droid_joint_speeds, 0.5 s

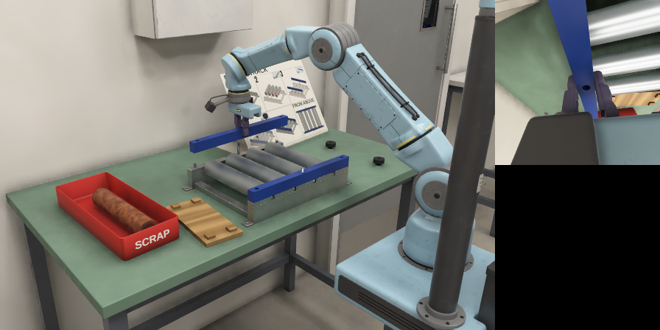R joints -12 42 -6 70 -20 81 73, 668 94 142, 0 -2 -100, -100 0 0, 22. Torso joints 478. Base. Camera -399 951 589, 71 -59 -38, -64 -77 -1

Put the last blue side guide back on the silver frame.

[0.02, 0.06, 0.01, -0.10, 0.02, 0.04, -0.02, 1.00, 0.000, 0.000, 0.000, 0.000]
